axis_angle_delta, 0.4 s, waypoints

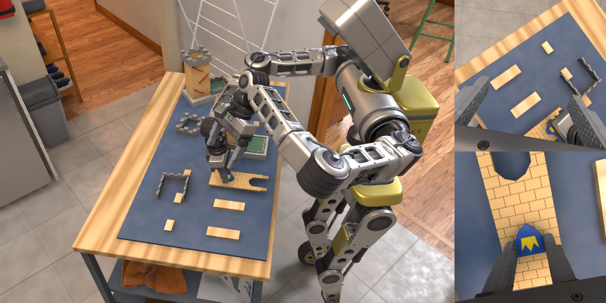R 469 -3 41, -20 4 -98, 24 97 -1, 33. L 491 147 294, 40 22 -89, 47 -88 0, 95. Base. Camera 521 883 1001, -4 -72 -69, -100 7 0

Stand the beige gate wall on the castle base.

right position: 0.0 0.0 0.3; rotation: 0.53 0.81 0.26 0.1; gripper: 4.5
left position: 0.0 0.0 0.0
